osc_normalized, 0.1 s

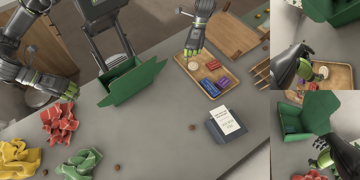R 339 -353 174, 5 7 -100, 68 73 8, 41, tips 15 19 124, 21 75 125, 4 75 125, -13 76 122, -27 78 109. L 452 222 117, 14 10 -99, -56 83 1, 49, tips 15 -3 124, 15 -90 125, 6 -43 74, -10 -40 66, -22 -39 60. Base. Camera 713 -220 741, -36 16 -92, 53 84 -6

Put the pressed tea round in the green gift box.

[0.000, 0.000, 0.000, 0.000, 0.000, 0.000, 0.14, 0.000, 0.000, 0.000, 0.000, 0.000, 0.000, 0.000, 0.000, 0.000, 0.000, 0.000, 0.000, 0.000, 0.000, 0.000, 0.058, 0.072, -0.018, 0.005, 0.005, 0.020, -0.03, 0.000, 0.000, 0.000, 0.000, 0.000, 0.000, 0.000, 0.000, 0.000, 0.000, 0.000, 0.000, 0.000, 0.000, 0.000, 0.000, 0.000, 0.000]
